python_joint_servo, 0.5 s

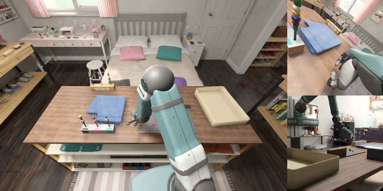R joints -17 44 124 -25 12, 504 164 893, -2 12 -99, 99 13 0, 13, tips 17 27 106, 18 67 108, 6 44 74. Torso joints 725. Base. Head -8 47. Camera -7 162 1680, 69 -10 -72, -14 -99 0
arm.servo_j([-0.299, 0.762, 2.171, -0.429, 0.206])
arm.gripper.move(0.013)
arm.move_thumb(0.017, 0.027, 0.106)
arm.move_index(0.018, 0.067, 0.108)
arm.move_middle(0.006, 0.044, 0.074)
torso.move(0.725)
base.move(0.000, 0.000, 0.000)
head.move(-0.140, 0.812)

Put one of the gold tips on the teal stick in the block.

arm.servo_j([-0.208, 0.867, 2.156, -0.513, 0.019])
arm.move_middle(0.006, 0.044, 0.073)
